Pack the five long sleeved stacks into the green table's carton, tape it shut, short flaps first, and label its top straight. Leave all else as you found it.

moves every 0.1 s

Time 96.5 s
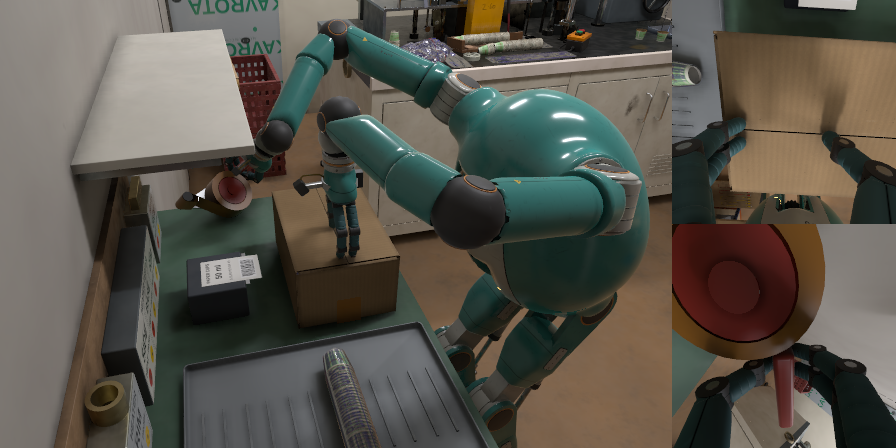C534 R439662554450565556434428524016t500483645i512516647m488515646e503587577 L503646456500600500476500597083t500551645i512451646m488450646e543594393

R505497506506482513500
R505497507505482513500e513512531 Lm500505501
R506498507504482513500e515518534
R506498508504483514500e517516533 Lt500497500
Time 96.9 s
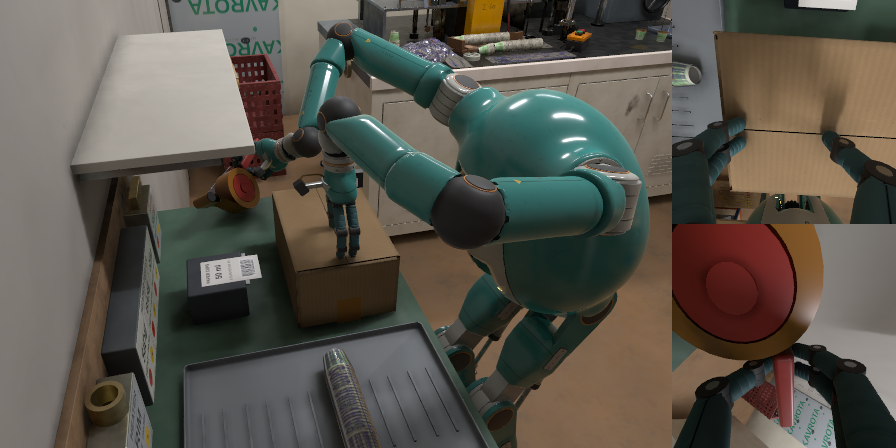C534 R442660557423546543448414499016t500482645i512515647m488515646e508592590 L503646456500600499476500597083t500551645i512451647m488450647e543594393

R504496505504483514500e517516529
R499493503506483514500e517513526 Lt500497501
R495489502507483514500 Lt500497501i500499501
R494489501507484514500
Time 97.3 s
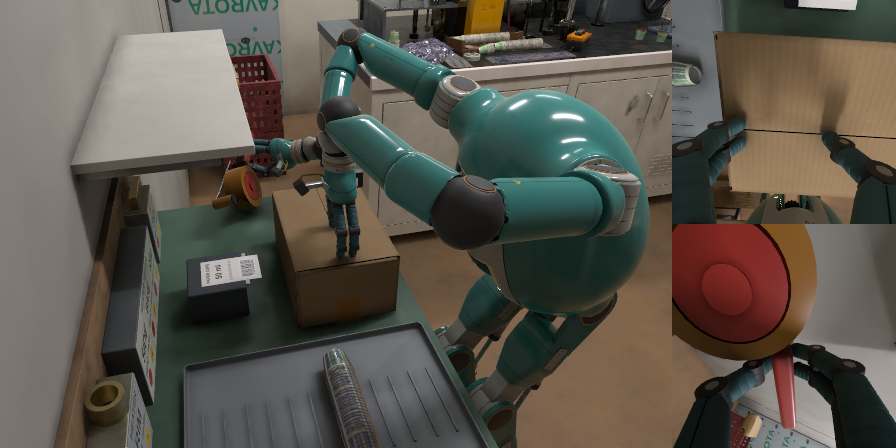C534 R442658559407526525469407480016t500482645i512514646m488515646e515598601 L503646456500600499476501597083t500551645i512451647m488450647e543594393

R494486501507484515500e516508518
R494488501508484514500e516508517
R493488501507484514500
R493488500507485514500 Lt500498500
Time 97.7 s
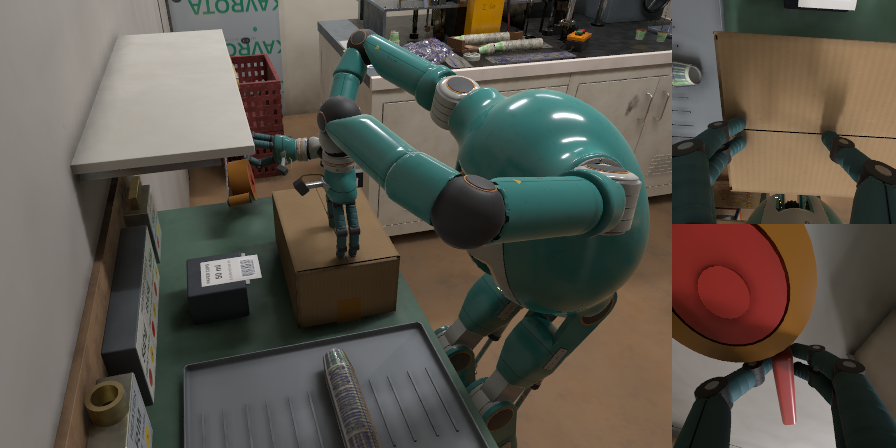C534 R440652559400506506492407465016t500482645i512514646m488515646e522600607 L503646456500600499476500597083t500551646i512451647m488450647e543594393

R495490500506487511500 Li500498500
R496494500504491507500
R497496499502495505500
R498498499500497503500
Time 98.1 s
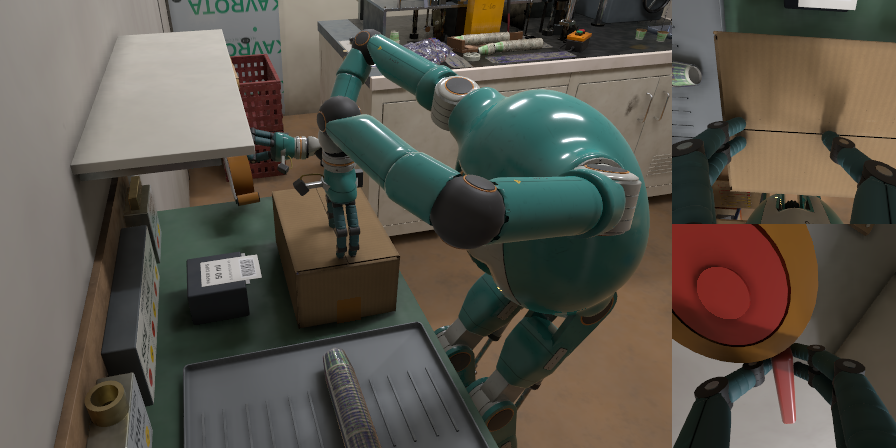C534 R438648560401491489513410458016t500482645i512514646m488515646e524601610 L503646456500600499476501597083t500551645i512451647m488450647e543594393

hold
R499499500
Lm500504500
hold
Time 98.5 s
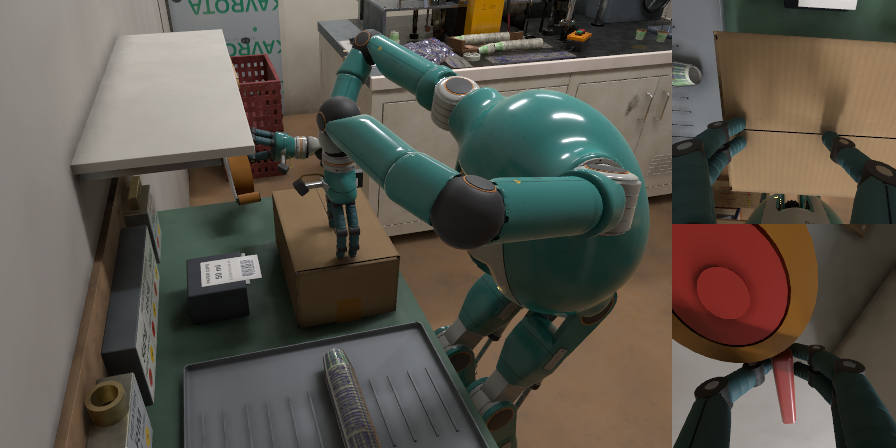C534 R438648560401490488514410458016t500482645i512514646m488515646e525601610 L503646456500600499476501597083t500551645i512451647m488450647e543594393

Li500497500
hold
Lt500499501m500504501
L499510499
L498510498 B499501499
L496510498 B497502499
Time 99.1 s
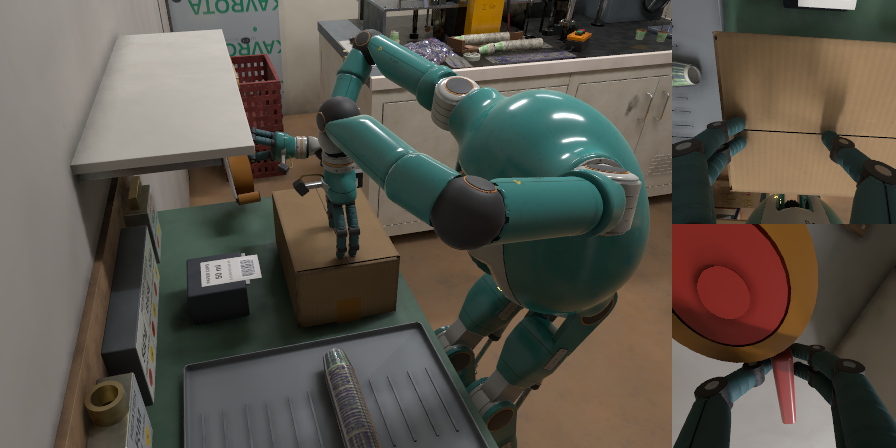C534 R438648560401490488514410458016t500482645i512514646m488515646e525601610 L503646456500600500476500597083t500551646i512450646m488450647e543594393

L494510498500499500500 B495502498
L493510498 B494503497
L492510498 B492504496
L490510498500499500500t500499500m500503501 B491505496
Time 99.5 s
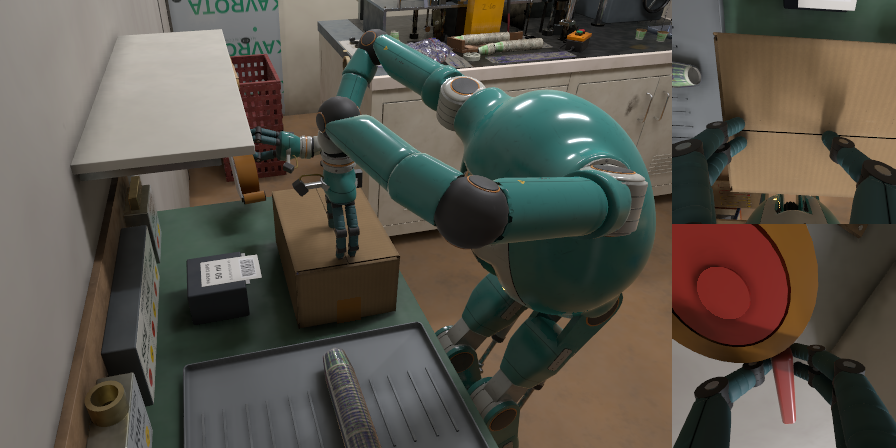C534 R442648561401490489514410458016t500482645i512514646m488515646e529601610 L503646456500600500476500597084t500551646i512450647m488451647e545594394

L489510498 B490505496
L488510497500499500500 B489505495
Ri500482492 L487510497t500499500m500502501 B488506495
L486510497500499500500 B487507494
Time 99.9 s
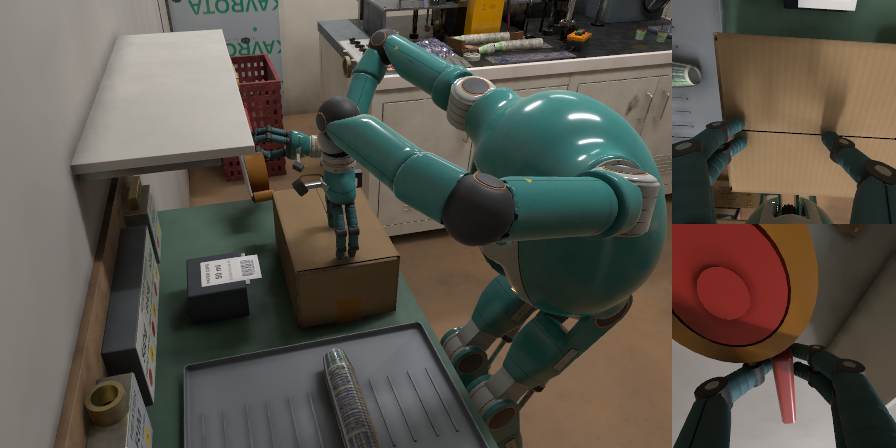C534 R449648563401490491513410457016t500482645i512514646m488515646e535601611 L503646456500600500476500597084t500551646i512449647m488451647e547595396

L485510497500499500500 B486507494
L485510496501499500500 B485507494
L485510497501499500500 B485507494
L485510497500499500500 B485508493
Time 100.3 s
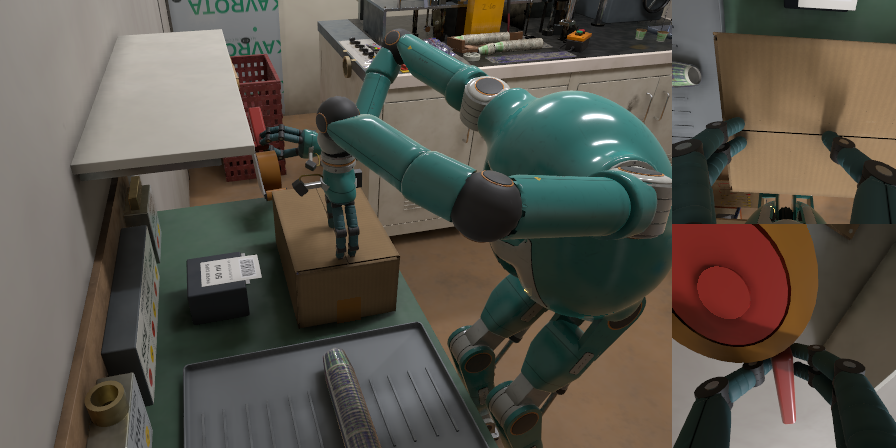C534 R456648564401490492512410457016t500482645i512514646m488515646e545601611 L503646456500600500476500597084t500551645i512449647m488451647e551596399

L485510497500499500500 B486508493
L486510497501498500500i500499500 B486507494
L486510497 B486507494
L486510498t500499500m500501500 B486507494
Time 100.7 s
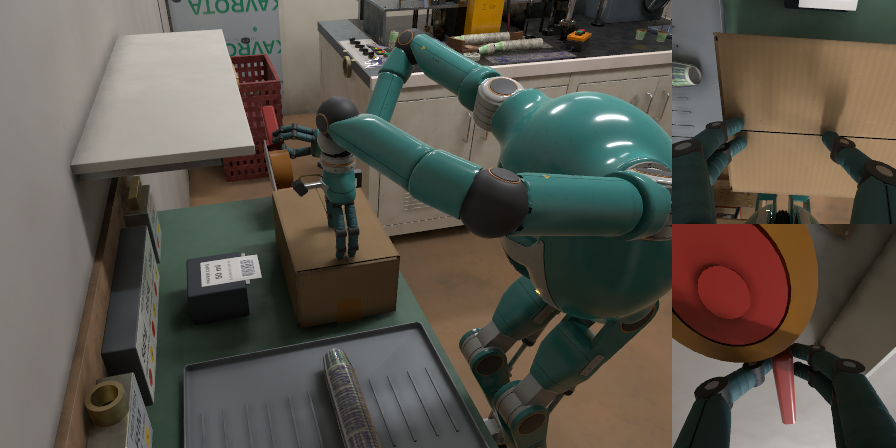C534 R465648566401490495511410457016t500482645i512514646m488515646e554601611 L503646456500600500476500597084t500551645i512449646m488451647e554596402

L487510497501499500500 B487507494
L488510498i500500501 B488506495
L489510498500499500500i500500501m500500501 B489505495
L490510498 B490505496
